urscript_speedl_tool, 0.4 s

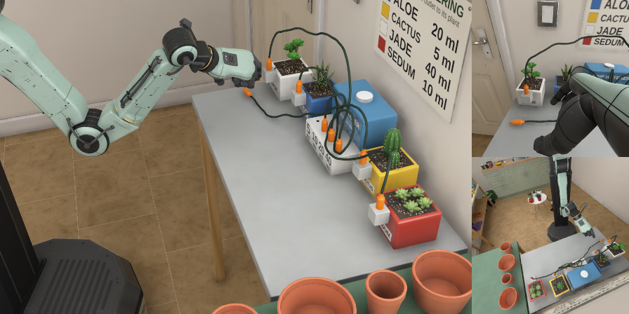R -32 781 1358, 2 84 55, 100 -6 5, 52, tips 20 8 149, 20 104 150, 8 53 90, -13 49 80. Camera 907, -3 61 79, 100 5 0

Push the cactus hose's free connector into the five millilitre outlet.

speedl(in_tool([0.081, 0.007, 0.180, 0.43, -0.12, -0.48]), a=5)
rq_move(140)
set_thumb([0.000, 0.000, 0.000])
set_index([0.000, 0.000, 0.000])
set_middle([0.000, 0.000, 0.000])
set_ring([0.000, 0.000, 0.000])
